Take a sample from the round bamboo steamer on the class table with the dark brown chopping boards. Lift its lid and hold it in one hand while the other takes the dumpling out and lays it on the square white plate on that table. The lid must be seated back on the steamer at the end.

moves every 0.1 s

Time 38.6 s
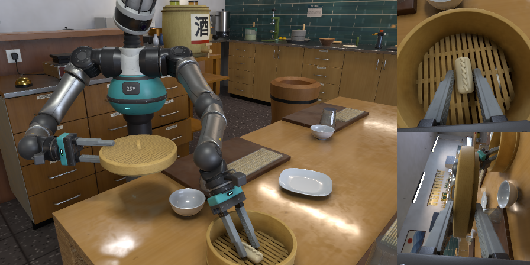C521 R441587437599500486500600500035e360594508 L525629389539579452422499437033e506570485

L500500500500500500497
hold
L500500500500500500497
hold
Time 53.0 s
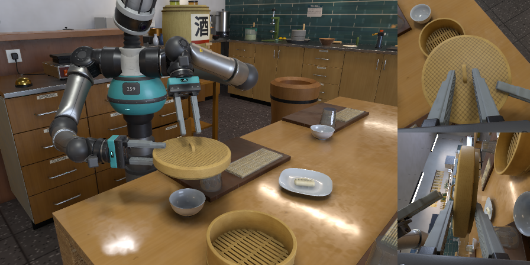C521 R476587432599500486500600500035e382593497 L492573431514581443403500476028e536549500

L502518494
L502516495
L501512496
L501506498
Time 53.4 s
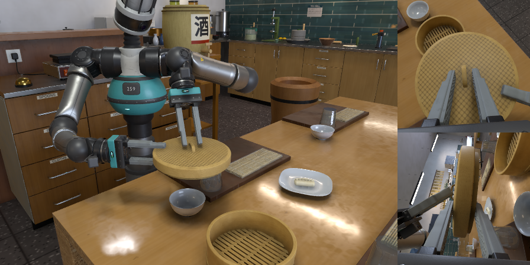C521 R476587432599500486500600500035e382593497 L492579429514581443403500476028e536551501

hold
L500500500
L500500500500500500472
hold
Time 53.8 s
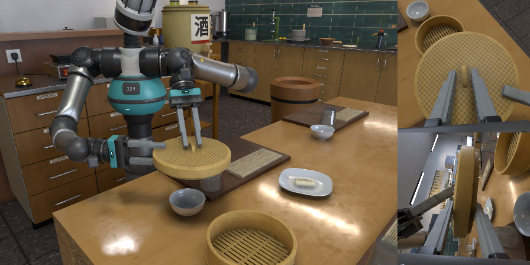C521 R476587432599500486500600500035e382593497 L492579429514581443403500476020e536551501

hold
hold
hold
L500500500
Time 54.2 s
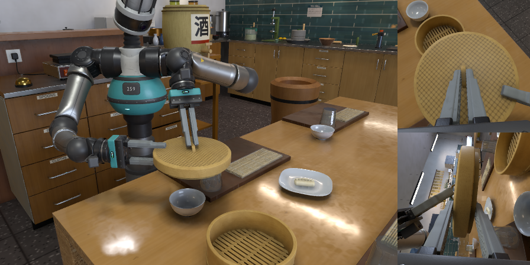C521 R476587432599500486500600500035e382593497 L492579429514581443403500476007e536551501

hold
hold
R500500500500500500529
hold
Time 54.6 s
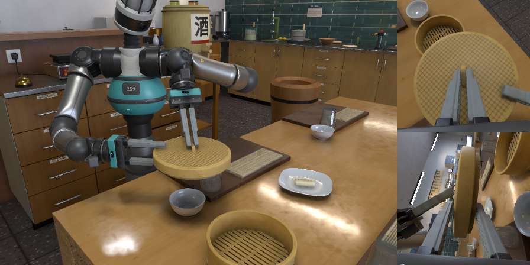C521 R476587432599501486499600500043e382593497 L492579429514581443403500476007e536552501

hold
hold
hold
hold
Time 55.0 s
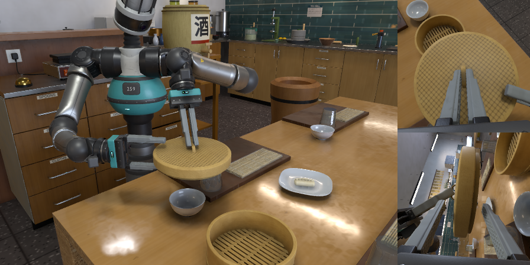C521 R476587432599500486500600500064e382593497 L492579429514581443403500476007e536552501

R496500501 L503499498500499500500
R489500502 L508499494500498500500
R480500502 L515499488500495500500
R471500503 L524499481500492500500
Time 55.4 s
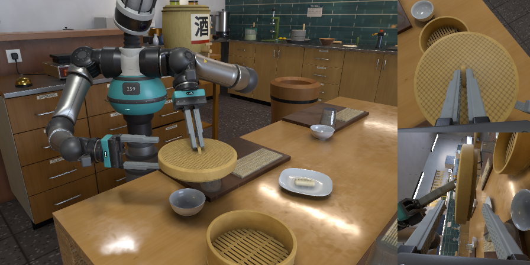C521 R470587433599500486500600500064e379593499 L497579425517581444404500470007e536551501

R466500504 L530501474500490500500
R465500505 L533503467499488500500
R469500504 L534504463499486500500
R476500503 L532506460499486500500
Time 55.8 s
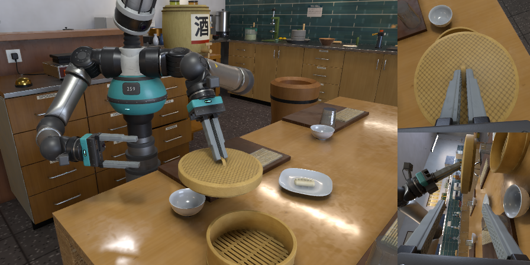C521 R456587435599501486499600500064e369594503 L511581410527581448412500453007e532551497

R486500502 L531508459500486500500
R494500500 L529510459500486500500
R499500500 L526515463499488499500
L521523470499490499500
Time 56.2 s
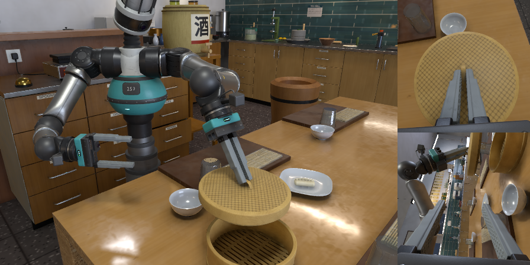C521 R454587435599500486500600500064e366594504 L522588393537581455422500438007e520550486

L516529479499493499500
L509532488499496499500
L504530494
L501522497
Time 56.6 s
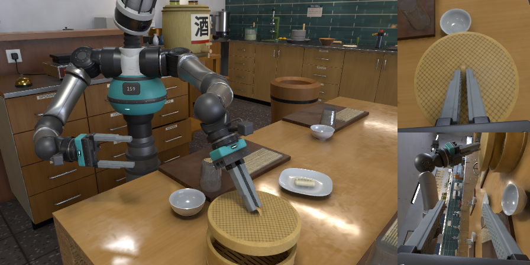C521 R454587435599500486500600500064e367594504 L526600388539581456425500433007e511554482

L500513500
hold
L500501500
hold
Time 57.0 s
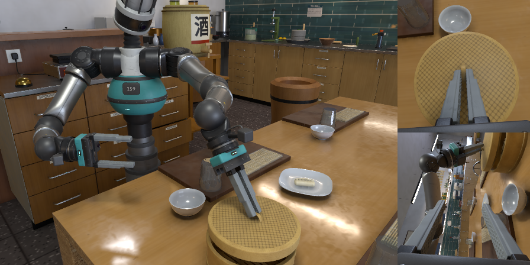C521 R454587435599500486500600500064e367594504 L526603388539581456425500434007e511555482

hold
hold
hold
L499498500
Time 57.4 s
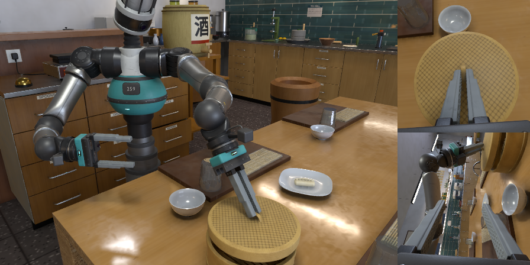C521 R454587435599500486500600500064e367594504 L526603388539581456425500434007e511555482

R500501500 L499498500500499500500
hold
hold
hold
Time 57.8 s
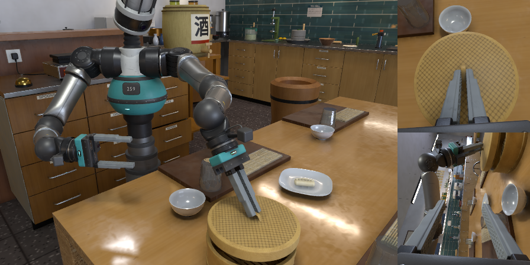C521 R454587435599500486500600500064e367594504 L526602388540581457426500433007e510555482

L499502501
L498505501500500499500
L499506500
L498506499
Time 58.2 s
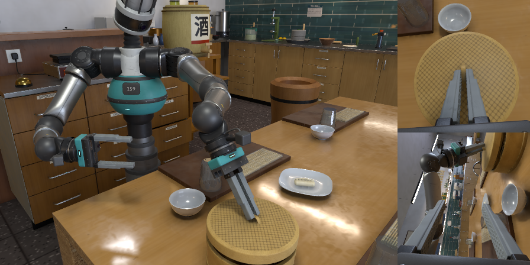C521 R454587435599500486500600500064e367594504 L525605388540581457426501433007e510556482

L499506500500500499500
L500507500
L500506500
L500506500
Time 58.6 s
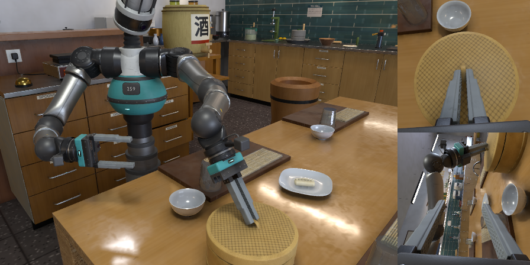C521 R454587435599500486500600500064e367594504 L525608388541580457426501433007e509557482

hold
hold
hold
hold
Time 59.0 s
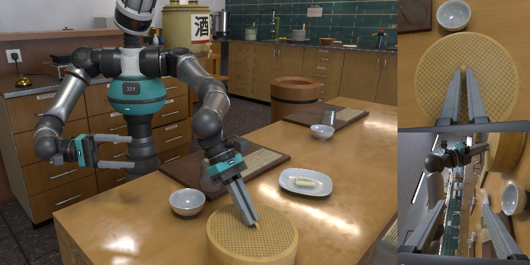C521 R454587435599500486500600500064e367594504 L525608388541580456426501433007e509558482

L501501501
L501502501
hold
hold
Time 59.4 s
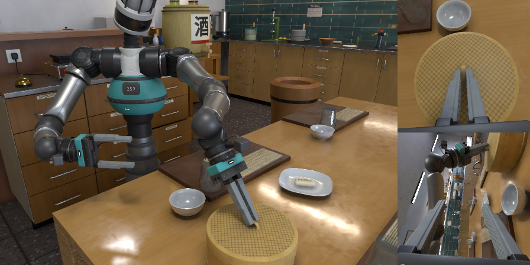C521 R454587435599500486500600500064e367594504 L525608388541580456426501433007e509558482

R500500500 L501501500
L501500500501500500520
hold
hold
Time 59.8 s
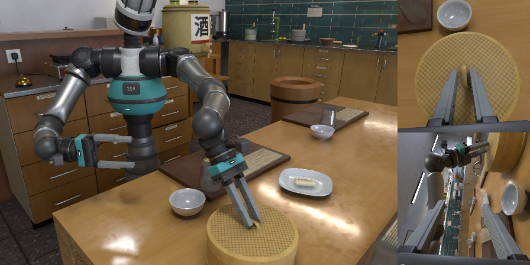C521 R454587435599500486500600500064e367594504 L525608389541581457426502433024e509557482

L499499500
L499498500
L498494501
L497488504500500500505
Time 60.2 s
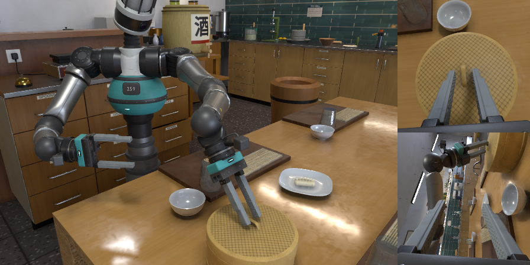C521 R454587435599500486500600500064e367594504 L525606389541581457426502433027e509557482

L493479508
L488472512500500500507
L485469515
L486471515
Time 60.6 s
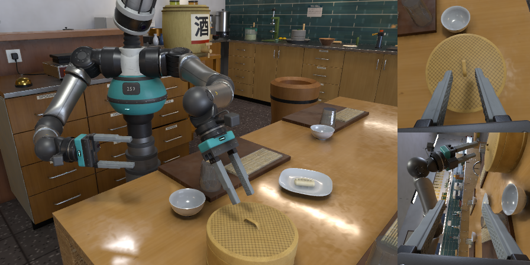C521 R454587435599500486500600500064e367594504 L520594394541580457426502433038e515555484

L489478511
L492486507
L496493504
L499498502500500501503
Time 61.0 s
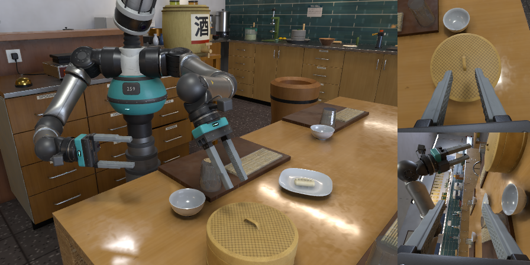C521 R454587435599500486500600500064e367594504 L517589397541580457426502433038e517553485

hold
L500501500500500500500
hold
hold
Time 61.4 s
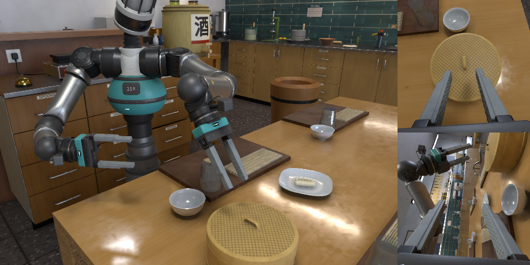C521 R454587435599500486500600500064e367594504 L517589397541580457426501433041e518553485

hold
hold
hold
hold
